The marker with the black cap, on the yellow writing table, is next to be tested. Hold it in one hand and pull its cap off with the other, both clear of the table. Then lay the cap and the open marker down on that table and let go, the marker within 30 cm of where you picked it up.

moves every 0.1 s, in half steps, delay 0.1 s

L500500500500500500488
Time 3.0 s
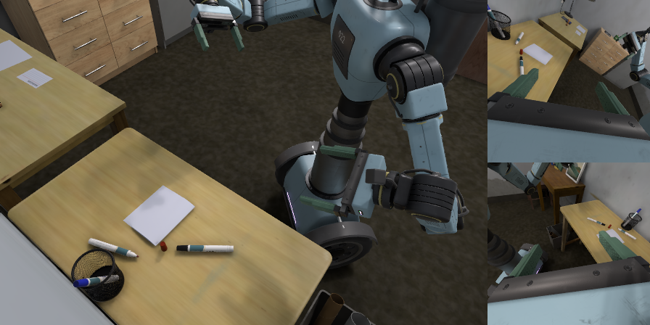C550 R487629463535544417419469450110e511647552 L537636357420534549540470586110e622672358

L494506498498498498500
L486514497496498496480
L470528492493494490500
L451544485489490487488
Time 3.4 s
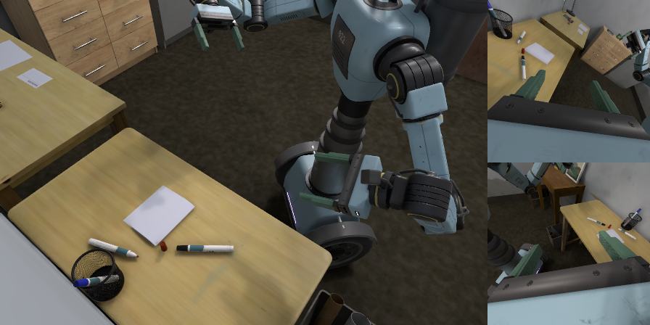C550 R487629463535544417419469450110e511647552 L533639356420539547537471588086e622671357

L435560481485488481500
L427570478483486479488
L423576476481484477500
L423576478481484477488
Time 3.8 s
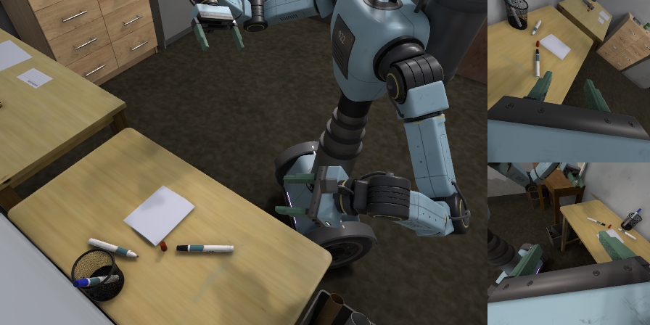C550 R487629463535544417419469450110e511647552 L518654352424555533525477594062e619666352

L423578478481484475500
L425578480481484477500
L429578480479484477500e448466471
L433578481481484477500e437478479
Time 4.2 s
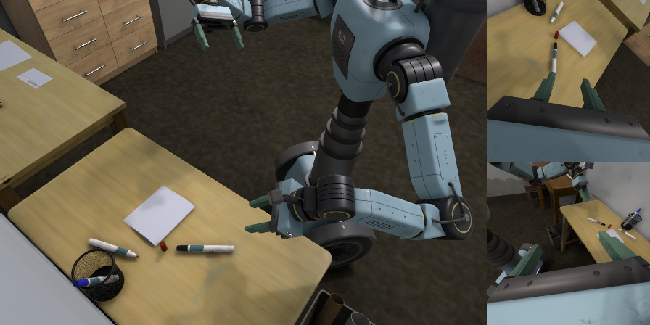C550 R487629463535544417419469450110e511647552 L502671348433572516511488599050e609658344

L441570485483484481500
L453560488485486485500
L468544494489492489500
L478530497494494492500
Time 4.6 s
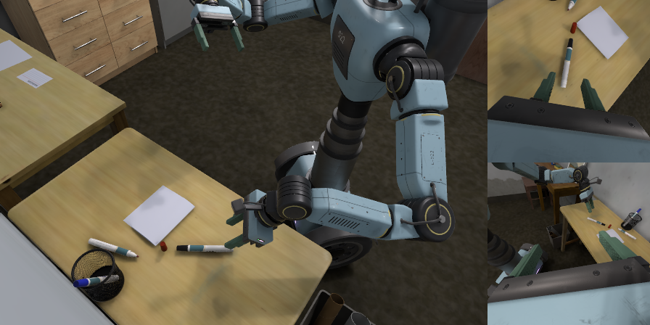C550 R487629463535544417419469450110e511647552 L492684345441581502502498600050e597657344

L488514499496496496500
L496504500
hold
hold
L500502500
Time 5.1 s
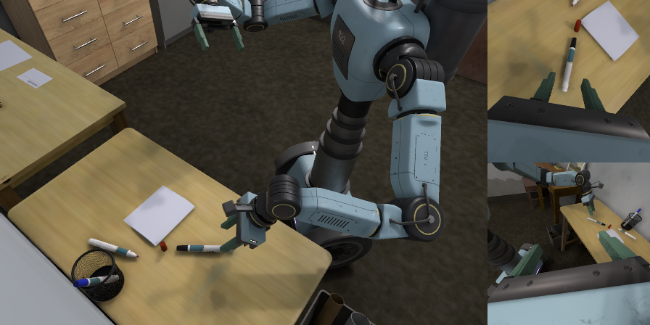C550 R487629463535544417419469450110e511647552 L491686345443582500500500600050e595658344

L496512500
L490524501
L480540501
L472552499
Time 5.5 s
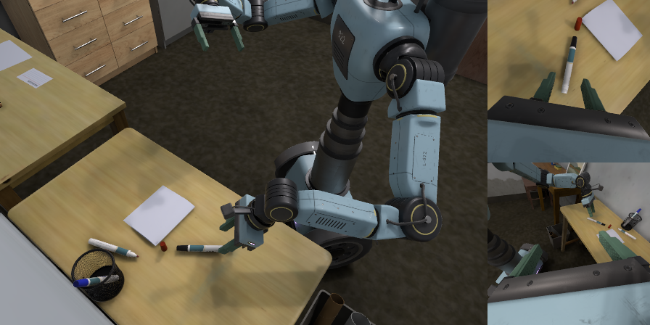C550 R487629463535544417419469450110e511647552 L489691345443582500500500600050e593660346

L470548500
L476536501
L482522501500500500500
L490516501500500500460
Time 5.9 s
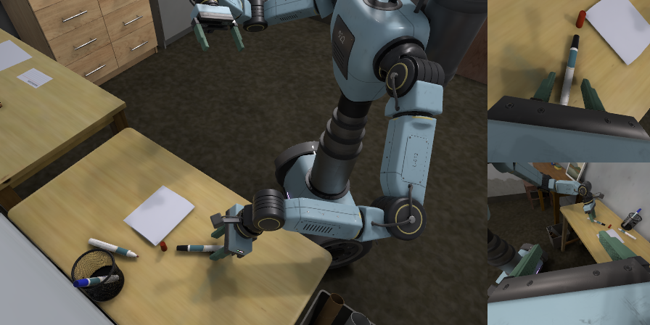C550 R487629463535544417419469450110e511647552 L483699345443582500500500600050e589664349

L494508500500500500460
L498504500500500500460
L498500500500500500466
hold
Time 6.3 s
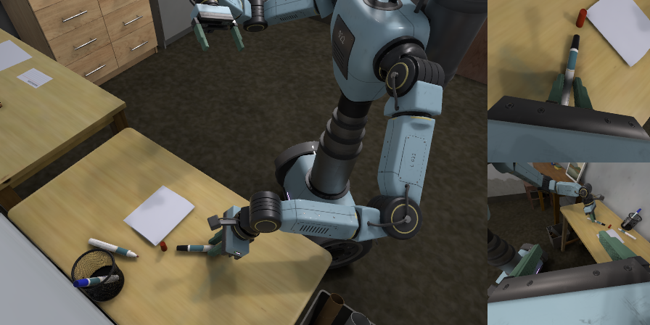C550 R487629463535544417419469450110e511647552 L483701345443582500500500600015e588664350

hold
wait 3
R500502494 L502490500
R499506486502502502500 L502476502500502500500
R499512474504502504500 L502456508498508502500
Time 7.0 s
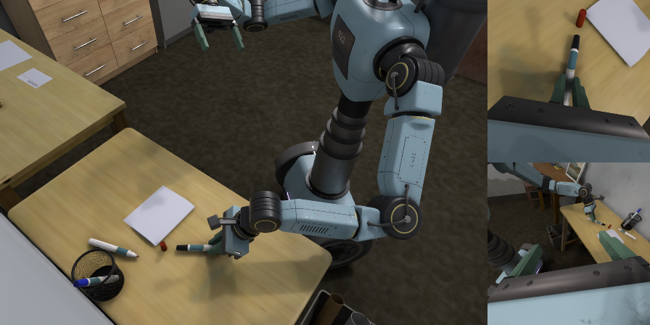C550 R487629463535544417419469450110e511647552 L483700345443582500500500600014e588664349

R500518462504502504500 L505444518496514502500
R499526450506504504500 L507444524492524504500
R497532440508506506500 L508450530490532505500
R497536434510506507500 L510458532490534507500e507486490
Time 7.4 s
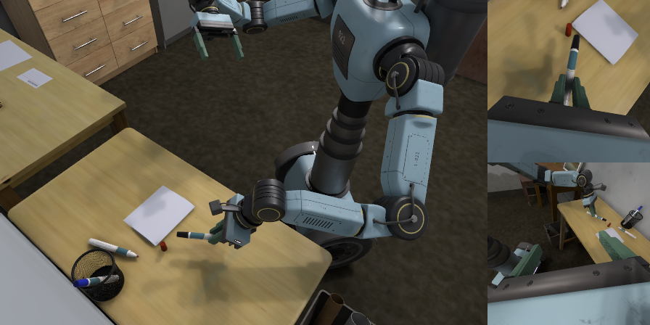C550 R487633455532548418419469450110e510647547 L484689349441581503511504599014e589660346

R498536430510506507486 L510464534490534507500
R498538430508506508500 L510470536490534507500
R498538430508508508472 L510472538490534505500
R498538432508508508500 L512476537490534505500
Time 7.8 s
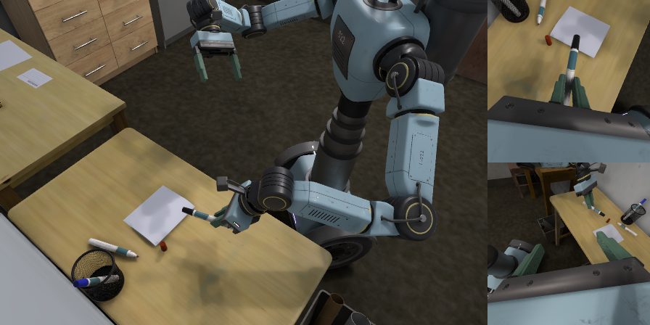C550 R486641440526555421419468451096e509647537 L486681356440579513535512593014e591657344

R499540434510506507485 L512478539490534507500
R499542434510506507500 L514480539490534507500
R499542434508506508485 L514482539490534507500
R501544436508506508500 L514484541490534507500
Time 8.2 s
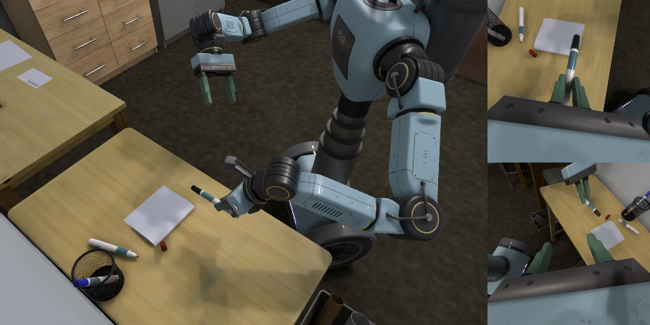C550 R485651424519563424418467453060e508646524 L489676365441577523559522578014e592654342

R501544438508506508485 L514486543490534505500
R501540446508506508500 L515488547490534505500
R502536454506506506500 L517492547490532505500
R502532464506506504500 L516496545492526504500
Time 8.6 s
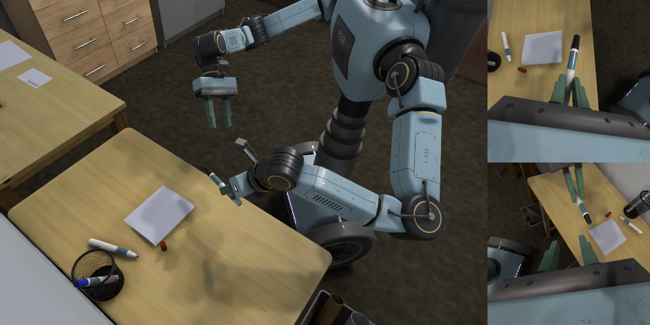C550 R485659412513568428418466454038e510646515 L492673373444577531574529561014e592653342

R503526474504504504500 L514500539494520504500
R501516484502502504500 L510502530496516504500
R501510490 L505502518498510502500
L502500508
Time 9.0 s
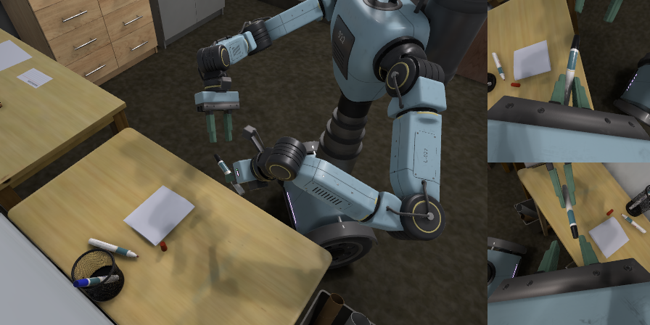C550 R486664406509570430418466455038e511646510 L495673382447577536582534547014e592653342

R500502498502500500500
L500500500
hold
hold
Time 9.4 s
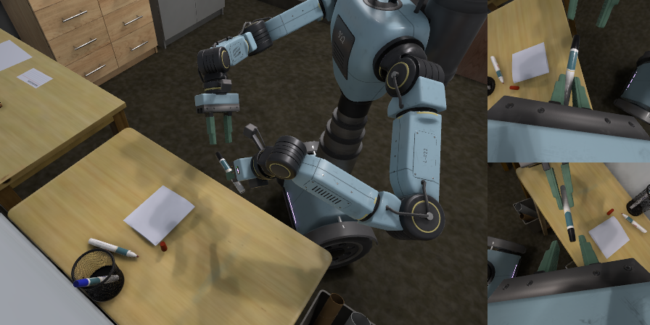C550 R486665406509571430418466455038e511646509 L495673383448577537582534545014e592653342

R498504494
R497508486
R499516476498500500500
R499522472
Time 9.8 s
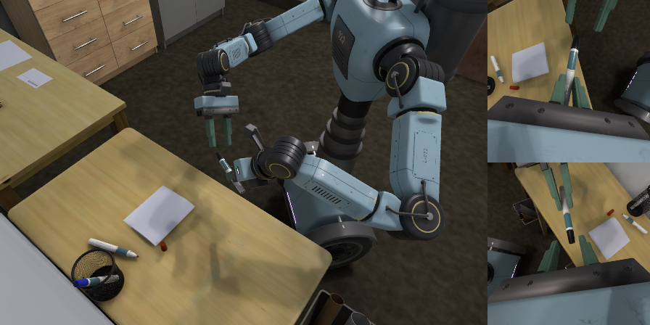C550 R485666403509571430418466455038e512646508 L495673383448577537582534545014e592653342

R499524474
R501518480
R501514486
R500510492500500500462
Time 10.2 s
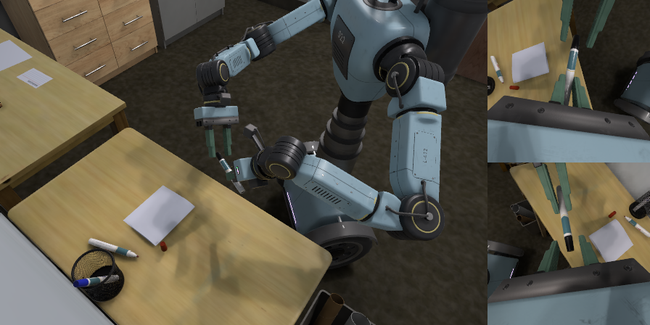C550 R486671398509570430418466455038e514646503 L495673383448577537582534545014e592653342

R500504494
R502502496
hold
hold
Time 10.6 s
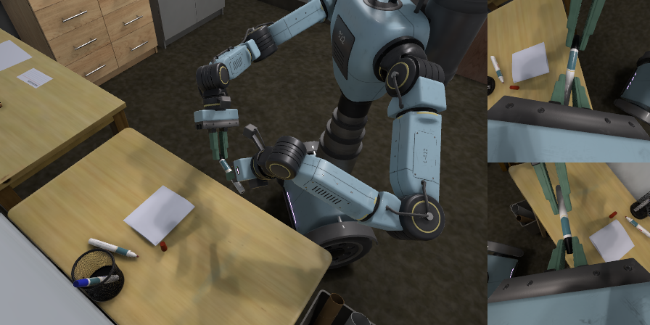C550 R486672397509570430418466455015e514646501 L495673383448577537582534546014e592653342

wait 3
R496500504
R494500508
R491502517
R485502523e491498520
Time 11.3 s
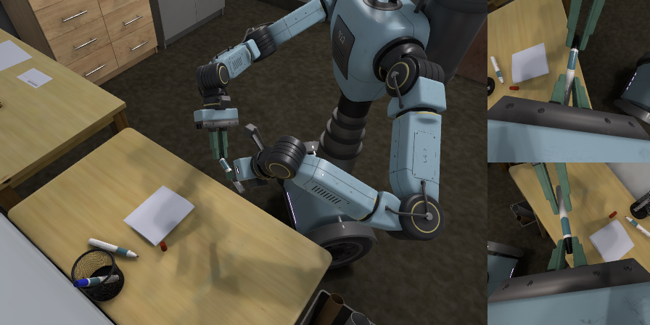C550 R485672398510570429418466455014e514646502 L495673383448577537582534545014e591653342

R480502533
R478500537
R484500531
R485500527
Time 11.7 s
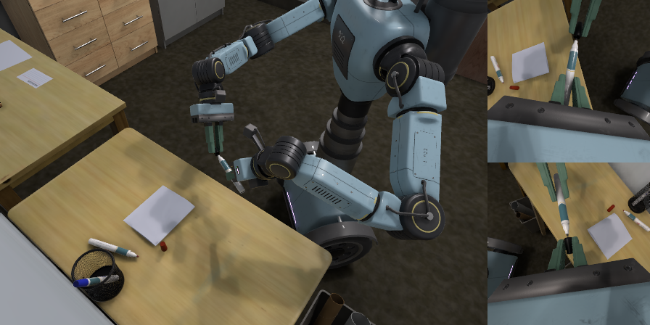C550 R481672405509570430418465455014e512647508 L495673383448577537582534545014e592653342

R489500519
R493500512
hold
hold
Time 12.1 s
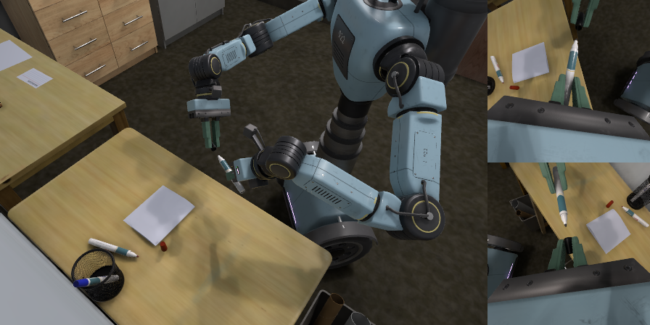C550 R479672408509570430418466455014e512647510 L495673383448577537582534545014e592653342

hold
R492502498500504498500 L500500492500498500500
R482502499500508496500 L497500482502494498500
R472504497500516494500 L494502468504490496500
R464506496500524492500 L494504456506486494500
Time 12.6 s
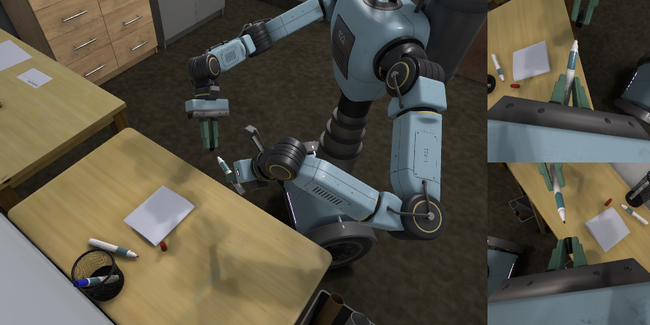C550 R477672408508570429415467458014e512647509 L494673380448577536581533548014e592652341

R458510494501530490500 L493508448510480491500e506500500
R458514494501534488500 L493512444510474491500
R460518496501536486500 L493516446510472491500
R464520498499536488500 L493518448511474489500
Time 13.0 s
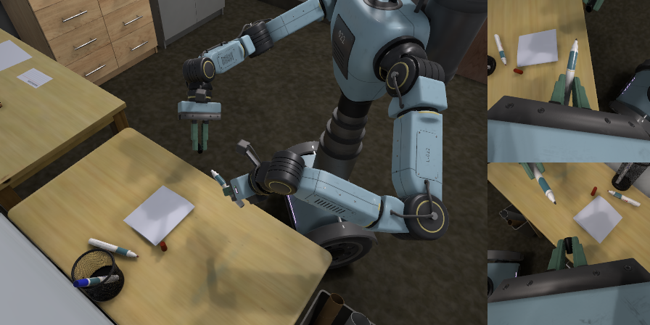C550 R468675407497570429405476479014e512646506 L493675369447578532574525563014e594652341

R468522498499534488500 L493520450511474489500
R468526498501534488500 L493524452510474491500
R470528498501534488500 L494530456510472491500
R474530497501534488500 L494534456511472489500
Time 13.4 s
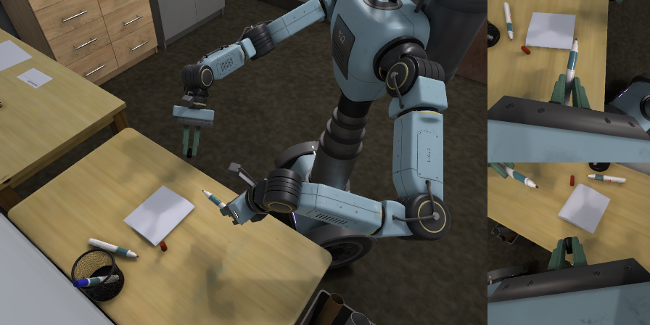C550 R461680407486571431401485504014e514647503 L491680358447580528561514578014e594652341

R476534499501536486500 L494540458511474489500
R478534501501536488500 L494544462510476491500
R482538501501534488500e505498484 L496550470508478494500
R482540501501530488500 L497550476506484494500
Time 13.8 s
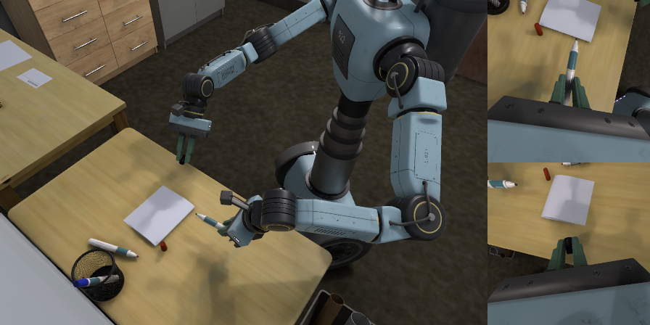C550 R456686407477573436404494527014e515647500 L490688351447581525548504588014e593654342

R486540499500524492500 L499544484504492496500
R492540498500516496500 L500534492
R496534502502508498500 L500526498
R496528502 L500520498
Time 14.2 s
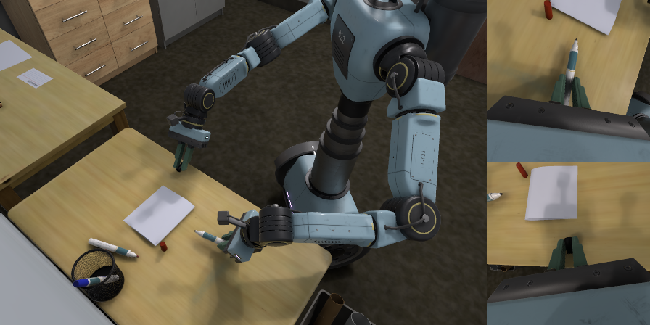C550 R453696407471575441410500544014e518648495 L490698347448582524541500591014e592658345

R498522500500500500500 L500516498
R500514498 L500512500
R500508500
hold
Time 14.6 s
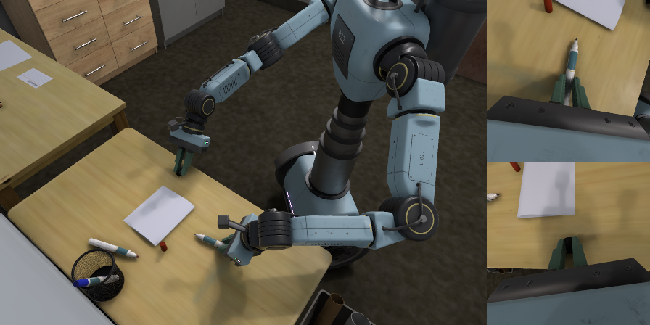C550 R453699407470575441410500545014e519648494 L490700347447582523541500591014e592659345

hold
R500506500
R500504500502500498521 L500502500500500498522
hold
R498504502500500500500
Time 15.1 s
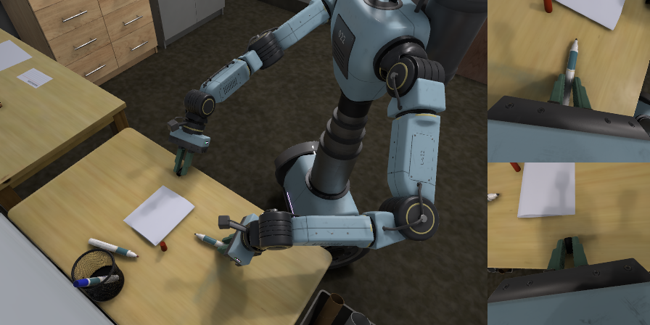C550 R453699406471576441410500544030e519647493 L490701347448582523541500591031e592659345

hold
hold
R500494506 L502490498
R503482510 L506478496e506496496
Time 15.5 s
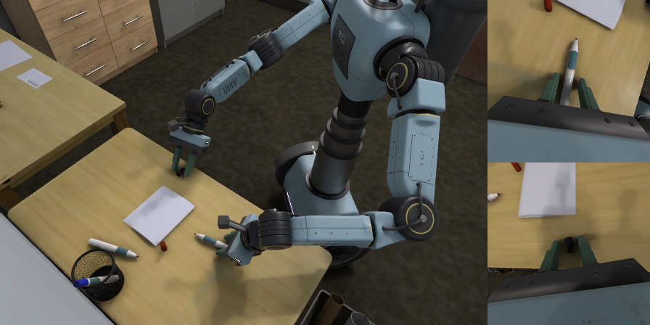C550 R453699406471575441410500544035e519648494 L490701347448582523541500591036e592659345

R507458516 L514456493
R513440521500500500524e484514545 L522438491500500500524
R515428527e498526536 L526424491
R514428529e507530522 L528426491
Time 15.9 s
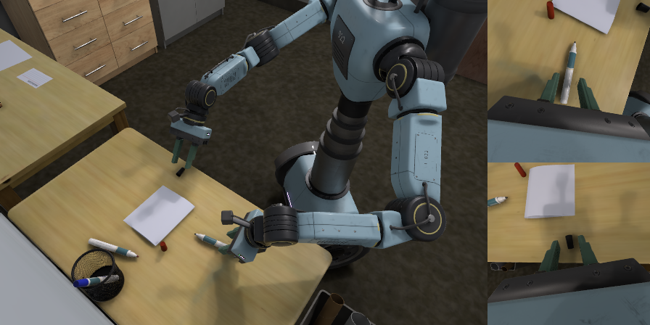C550 R455691410471575441411500545042e516650502 L493692345448582523541500591039e595655342

R512436529e507524514 L523432489
R509446526e504516508 L522444491
R507462516e504508502 L514458493
R504476508e502504500 L510476497
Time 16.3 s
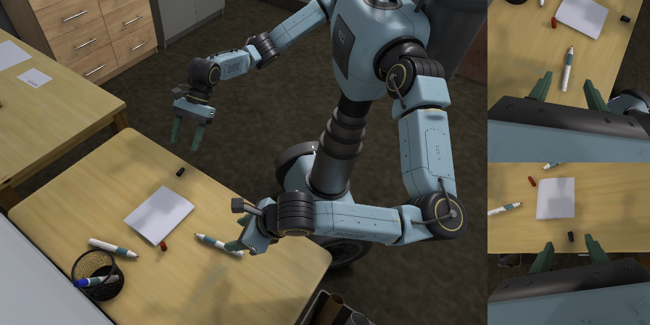C550 R458677416471575441411500545059e517656506 L498677343448582523541500591060e599647339

R502490502 L504490498
hold
hold
hold
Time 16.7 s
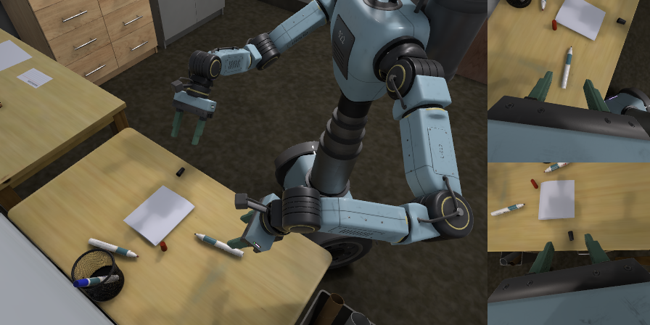C550 R458674417471575441411500545059e518656506 L499674343448582523541500591060e600645338

hold
hold
hold
hold
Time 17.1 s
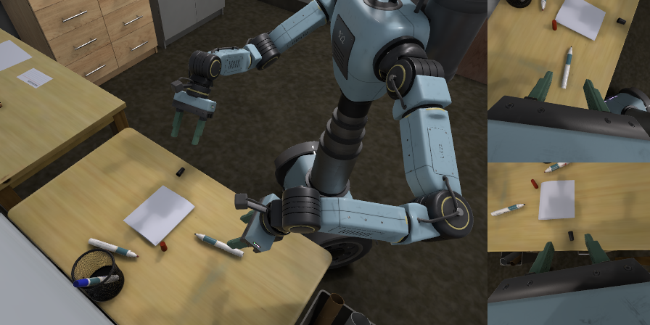C550 R458674417471575441411500545059e518656506 L499674343448582523541500591060e600645338

hold
hold
hold
